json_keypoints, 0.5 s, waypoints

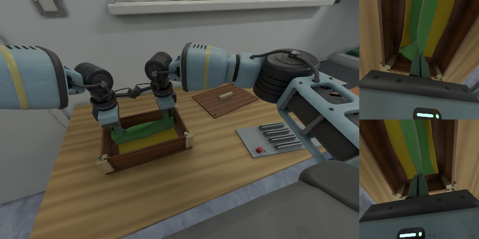R 565 -87 112, 0 0 -100, 100 3 0, 3. L 557 93 109, 0 1 -100, -100 -3 0, 2. Base. Head -18 45. Camera 187 -25 484, 67 -22 -71, -31 -95 0
{"right": {"points": [565.1, -87.0, 232.3, 553.4, -87.8, 112.3, 575.9, -87.1, 112.2]}, "left": {"points": [557.2, 91.6, 228.6, 545.6, 92.6, 108.6, 567.8, 93.3, 108.5]}, "base": [0.0, 0.0, 0.000], "head": [-0.315, 0.788]}

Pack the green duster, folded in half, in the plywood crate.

{"right": {"points": [534.6, -88.6, 199.6, 521.0, -89.4, 79.7, 546.5, -88.6, 79.5]}, "left": {"points": [528.9, 89.8, 197.0, 517.5, 90.8, 77.1, 538.6, 91.5, 77.0]}, "base": [0.0, -0.1, 0.000]}
